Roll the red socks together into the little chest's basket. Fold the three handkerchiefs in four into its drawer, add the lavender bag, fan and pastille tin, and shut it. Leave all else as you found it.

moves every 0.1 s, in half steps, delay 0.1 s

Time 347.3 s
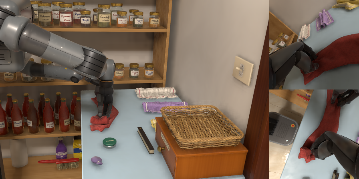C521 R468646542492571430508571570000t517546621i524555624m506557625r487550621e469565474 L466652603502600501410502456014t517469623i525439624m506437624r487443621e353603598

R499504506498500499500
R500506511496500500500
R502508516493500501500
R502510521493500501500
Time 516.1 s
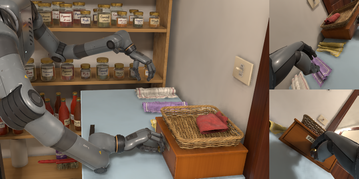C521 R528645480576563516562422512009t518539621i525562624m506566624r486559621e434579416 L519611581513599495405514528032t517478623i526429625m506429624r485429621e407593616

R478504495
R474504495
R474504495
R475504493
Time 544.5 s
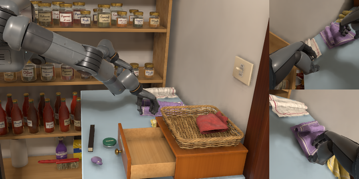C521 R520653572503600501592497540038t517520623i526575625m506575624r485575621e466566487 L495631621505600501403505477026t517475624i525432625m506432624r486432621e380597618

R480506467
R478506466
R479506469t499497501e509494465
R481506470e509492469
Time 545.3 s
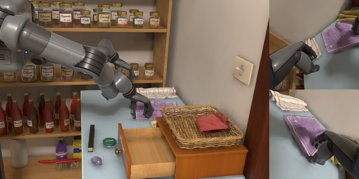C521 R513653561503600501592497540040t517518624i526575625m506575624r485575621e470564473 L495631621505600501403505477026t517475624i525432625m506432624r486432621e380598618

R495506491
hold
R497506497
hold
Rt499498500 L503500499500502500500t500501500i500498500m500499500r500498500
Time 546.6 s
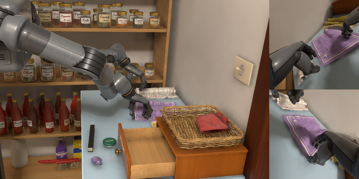C521 R512653560503600501592497540040t517518624i526575625m506575624r485575621e470564471 L511636610503600499400503508035t517479624i526428625m506428624r485427621e395595619

L534522478500520500500t500502500i500498500m500498500r500498500
Rt500498500 L522522486500512500500
L510522491500506500500
L503524497
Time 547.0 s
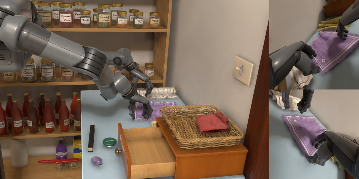C521 R512653560503600501592497540040t517518623i526575625m506575624r485575621e470564471 L517641606503600499402503520039t517481623i526426625m506425624r485425621e403593618

L502526501
Rt500499500 L500526500
L500524500
L500518500
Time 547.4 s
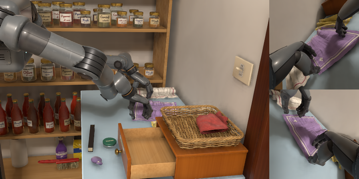C521 R512653560503600501592497540040t517518623i526575625m506575624r485575621e470564471 L518646606503600499402503521039t517481623i526426625m506425624r485425621e404594617

L500510500
Rt500499501
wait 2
L501504498
L500510500
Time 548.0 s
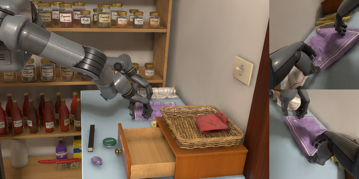C521 R512653560503600501592497540040t517519624i526575625m506575624r485575621e470564471 L518648606503600499402503521039t517481623i526426625m506425624r485425621e404595616

L500514500
Rt500499500 L502516501
L502516501
L500514500
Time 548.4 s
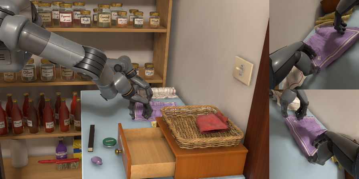C521 R512653560503600501592497540040t517519624i526575625m506575624r485575621e470564471 L518651606503600499402503521039t517481623i526426625m506425624r485425621e404595615

L500512500
L500512500
hold
hold
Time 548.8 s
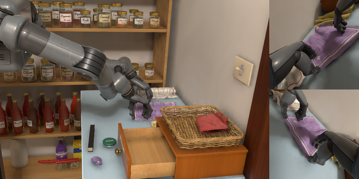C521 R512653560503600501592497540039t517519624i526575625m506575624r485575621e470564471 L518652605503600499402503521040t517482623i526426625m506425624r485425621e405595615

hold
R496506498 L491512500498498499500
R491506496500498500500 L483512499
R483506495500496500500 L475510498500496500500
R477504492500496500500t500497500 L469510497500494500500
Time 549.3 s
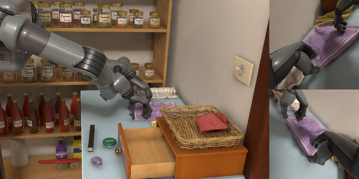C521 R511653560503600501592497540038t517520623i526575625m506575624r485575621e470564470 L517652605503600499402503520037t516479623i526426625m506425624r485425621e403596615

R474504490500494500500t500496500 L463508494500494500500t502504501
R471504491500494500500 L459506495500494500500t502505501
R468504492500494500500t500496501 L457506494499494502500t501506501
R468504492500492500500e501496487 L454506495499492502500t501506501
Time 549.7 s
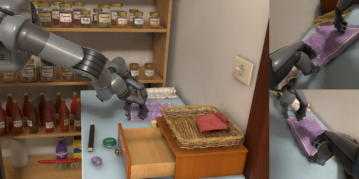C521 R506653558503600501590497544039t517519623i526575625m506575624r485575621e470564466 L510652604503600499401503516036t517478623i526426625m506425624r485425621e396598615

R469504491500492500500 L455506493500492500500
R469504491500494500500 L458506492500494500500t500505501
R467504490500494500500 L458506492500494500500
R467504490500494500500 L457506494500492500500
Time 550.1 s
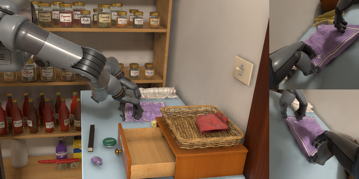C521 R500653557503600502588497548040t516518624i526575625m506575624r485575621e470563463 L501652603503600499401503511040t518482624i526426625m506425624r485425621e387600614

R467504490500492500500 L455506493499492502500
R467504492500492500500t501498500 L453506492499492502500
R467504492499492502500e500496489 L451506491500492500500t500502500
R465504489500492500500t501499500e500496489 L451506491500492500500
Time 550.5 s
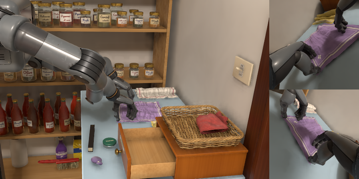C521 R493653555503600502585497553040t517518624i526575625m506575624r485575621e469563460 L492652601503600500400503506041t517483624i526426625m506425624r485425621e378601613

R465504489500492500500 L453506492500492500500t500501500
R465504491500492500500 L454506490500492500500
R467504490500494500500 L456506491499494502500
R467504490500496500500 L458506492499496502500
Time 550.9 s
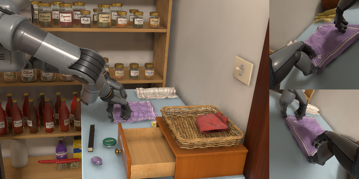C521 R486653553503600502582497558040t517519624i526575625m506575624r485575621e469563457 L482652599504600500400504500040t517482624i526426625m506425624r485425621e368602610

R467504490500496500500t500498500 L459506493500496500500
R467504490500496500500 L459504493500496500500
R467504490e499500493 L460504491500496500500t500502500
R468504488500498500500e499500493 L460504491500496500500
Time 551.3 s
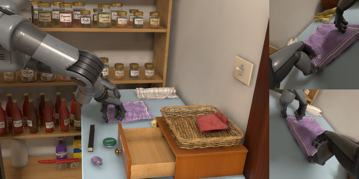C521 R479653551503600502580497560040t517519623i526575625m506575624r485575621e469564455 L474652597503600500400503497040t517482624i526426625m506425624r485425621e359601608

R468502488500496500500 L463504490
R467504490 L465504491500498500500
R471502491500498500500t499498500 L468504492500498500500t499501500
R474502490 L473504492499498502500
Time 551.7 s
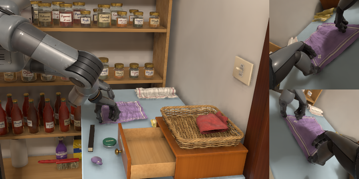C521 R473653549502600502579497562040t517519623i526575625m506575624r485575621e468564453 L466652595503600500400503495040t517482624i526426625m506425624r485425621e352599605

R480504491 L476504494
R485502495500498500500 L483504495500498500500
R491502496 L488504497t500502500
Rt501498501
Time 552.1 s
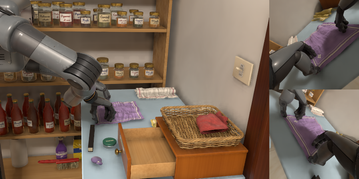C521 R468653548502600502578497562040t516519623i526575625m506575624r485575621e467565452 L462652594503600500400503494039t516481624i526426625m506425624r485425621e347598603

Lt501502500
hold
Rt500501500i500498500m500498500r500498500 Lt501499500i500502500m500502500r500502500
Rt501505500i500497500m500499500r501494500 Lt501493499i500505499r501506500
Rt501513498i499493499m500497499 Lt502484497i499509498m500504499
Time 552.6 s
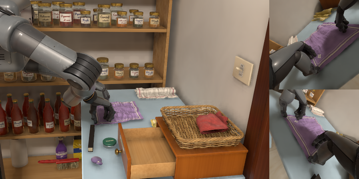C521 R468652547502600502578497563038t516519624i526574625m506574624r485574621e467565451 L461653594503600500400503494038t516481623i526426625m506426624r485426621e347598603

Rt502520496i499490498m500495499 L500504500t502479495i499511497m500505498r500505500
Rt501514497m500495499r500497500 Lt502481495i499510498m500506498r500503500
Rt501509498i500494499m500495500r500496500 Lt501489497m500505499r500503500
Rt499488503i500505502m500501501r500502500 Lt500499501r500504500
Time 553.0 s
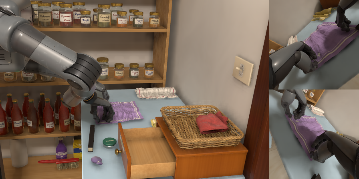C521 R468653547502600502578497563014t518536621i525564623m506569623r486568621e467565451 L461653594503600500400503494008t519460619i525439622m506432623r486432621e347598602

Rt499490503i500505502r500499500 Lt499502502i500501501m500503501r500504500
Rt499490502m500500501r500502500 Lt498516505i501492503m500498502r500498500
Rt499497501i500499500m500501500r500497500 Lt498511504i501493503m500497502r500499500
Rt500504499i500496499m500498499r500496500 Lt499510503i500495501m500500501r500498500
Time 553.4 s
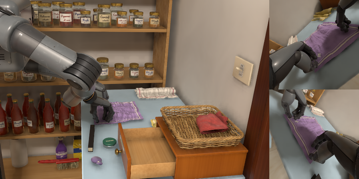C521 R468653547502600502578497563025t517528623i525568625m506570625r486568621e467565451 L461653594503600500400503494014t517466622i525436624m506434624r486434621e347598602

R500502500t500501501i500497500m500498500r500498500 Lt500503501m500499500r500503500
Rt500501500i500497500m500496500r500498500 Lt500494499i500505499m500502500r500505500
Rm500496501 Lt501486496i499509498m500504499
Rt500502500m500499500r500497500 Lt502480493i499512497m500506498
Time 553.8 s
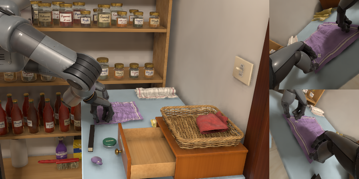C521 R468653547502600502578497563020t517530623i525565625m506567624r486565621e467565451 L461653594503600500400503494016t517467623i525436624m506433624r486437621e347598602

Rt501511497i500494498m500498499r500496500 Lt502485495m500505498r500502500
Rt500501500i500499500m500499500r500498500 Lt501496499i500503499m500503499r500502500
Rt501506498i500496499m500497499r500496500 Lt501496499i500504499m500502500r500502500
Rt499496502i500501501m500497501r500501500 Lt501497499m500502500r500502500
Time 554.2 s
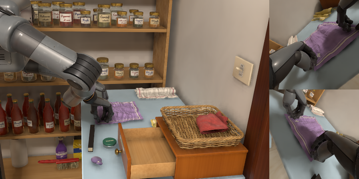C521 R468653547502600502578497563012t517535622i525561624m506565624r486561621e467565451 L461653594503600500400503494000t518454619i524443623m506439622r486440621e347598602

Rt500504499i500498499m500499499r500498500 Lt500498500i500504499r500502500
Rt499496502i500501501m500499501r500502500 Lt499515505i500495502m500499502r500498500
Rt500502500i500498500m500499500r500497500 Lm500498502r500497500
Rt501509497i500494498m500496499r500497500
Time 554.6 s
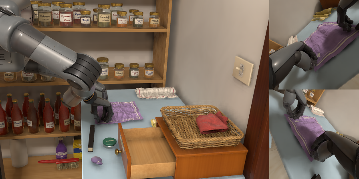C521 R468653547502600502578497563010t517535623i525561624m506563624r486561621e467565451 L461653594503600500400503494002t517459621i525442624m506440623r486440621e347598602

Rt500499501i500499500m500497500r500499500 Lt500503501i500499500r500502500
Rt500502500i500499500m500499500r500497500 Lt500495499i500503499m500501500r500505500
Rt499494502i500503502m500500501r500501500 Lt501490497i500506498m500503499
Rt500501500i500499500m500499500r500497500 Lt501486495i499508497m500504498
